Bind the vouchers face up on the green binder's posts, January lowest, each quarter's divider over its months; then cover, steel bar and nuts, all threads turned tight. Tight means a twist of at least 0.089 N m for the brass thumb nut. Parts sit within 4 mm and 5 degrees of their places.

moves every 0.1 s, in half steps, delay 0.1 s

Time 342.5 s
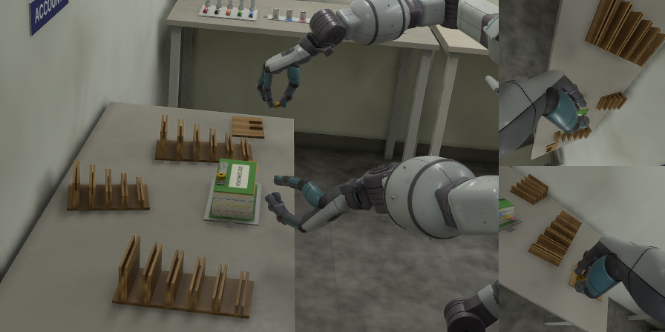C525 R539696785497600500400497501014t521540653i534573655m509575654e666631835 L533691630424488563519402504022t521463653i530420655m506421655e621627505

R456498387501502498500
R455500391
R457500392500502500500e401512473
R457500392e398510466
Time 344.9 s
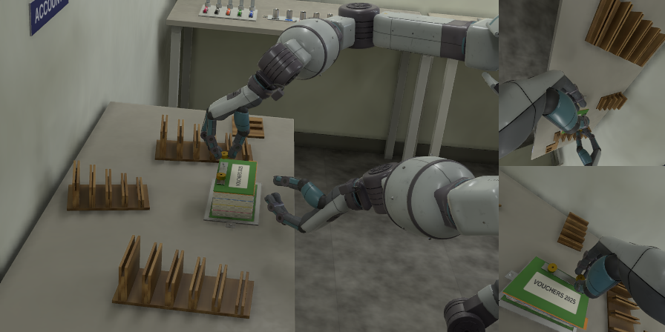C525 R504699698500600500400500506014t523540653i534573655m508574654e592641794 L533692630424488563519402504022t521463653i530420655m506421655e621627505

R500520503
R500516500500506500500
R500508500500518500500
R502506501500530500500e486502482
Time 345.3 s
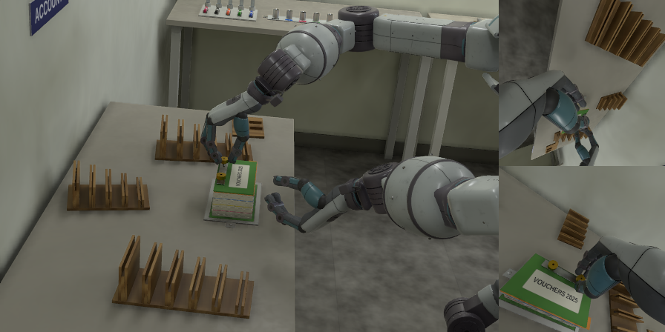C525 R504703698500600500400500509014t521539653i534572654m509574654e592643793 L533692630424488563519402504022t521463653i530420655m506421655e621627505

R502504501500536500500
R502502501500538500500
R501502498503538500500
R502502497503538500500e473502466
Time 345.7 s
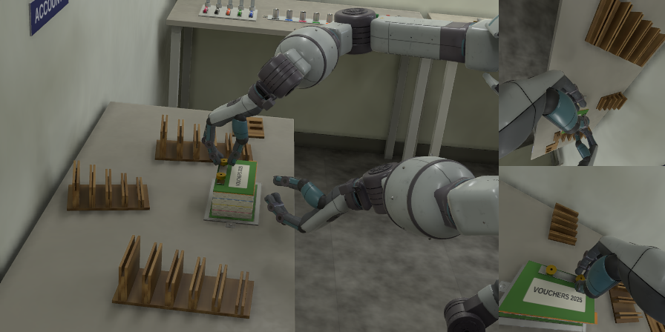C525 R504703698500600499406500533013t521539653i534573655m509574653e588644788 L533692630424488563519402504022t521463653i530420655m506421655e620627505

R500502497501538498500
R498502499500540500500
R498502499500540500500
R497502500503538500500
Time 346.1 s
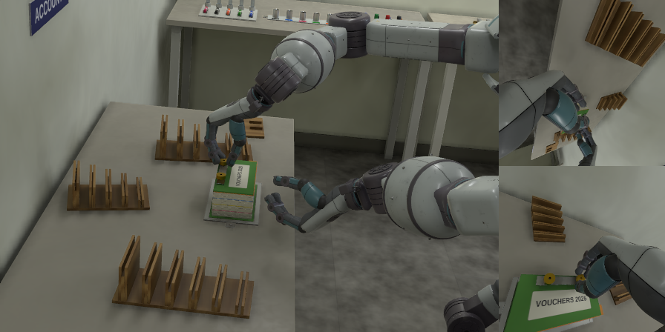C525 R504703698499600500418500557013t521540653i534572654m509574653e584646781 L533692630424488563519402504022t521463653i530420655m506421655e621627505

R497502500501538498500e478504465
R498502503501538498500
R500502503501538498500
R502504501503538500500e481492469
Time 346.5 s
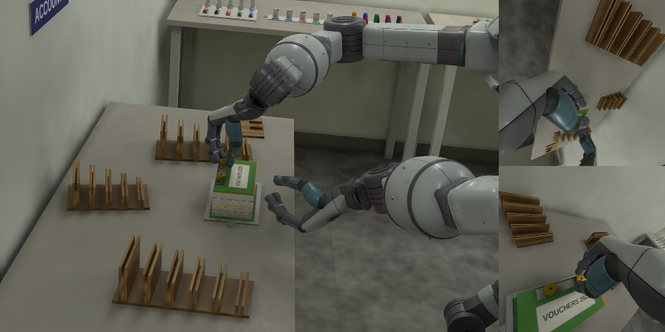C525 R504703698500600500436500577013t521539653i534572654m509573653e580648774 L533692630424488563519402504022t521463653i530420655m506421655e621627505

R500504500502534501500t502513497m500497499e478474469
R500502500500528500500e480466473
R501504498501518498500
hold
